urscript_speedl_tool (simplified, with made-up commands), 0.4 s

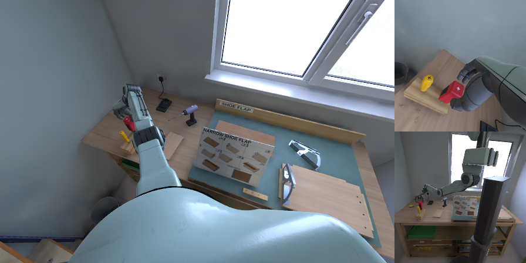R -447 704 624, 0 100 0, -93 0 36, 59, tips 20 17 149, 30 96 150, 8 96 150, -13 48 80. Base. Head -26 54. Camera 935, 0 80 59, 100 0 0

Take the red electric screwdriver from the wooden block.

speedl(in_tool([-0.001, -0.001, 0.098, 0.00, 0.00, 0.00]), a=5)
rq_move(132)
set_thumb([0.000, 0.011, 0.000])
set_index([0.000, -0.009, 0.000])
set_middle([-0.001, -0.009, 0.000])
set_ring([0.000, 0.000, -0.005])
set_base([0.000, 0.000, 0.000])
set_head([0.00, 0.00])
